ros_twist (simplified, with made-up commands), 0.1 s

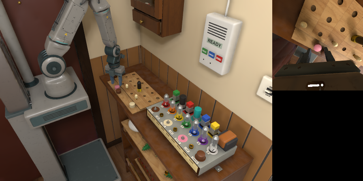R 383 34 47, 0 0 -100, 60 -80 0, 45. Base. Camera 39 -954 776, 34 72 -61, 88 -46 -5

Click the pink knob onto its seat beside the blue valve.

twist: {linear: {x: 0.002, y: -0.005, z: -0.065}, angular: {x: 0.00, y: 0.00, z: 0.00}}
gripper: {position: 0.045}
cmd_vel: {linear: {x: 0.000, y: 0.000}, angular: {z: 0.00}}
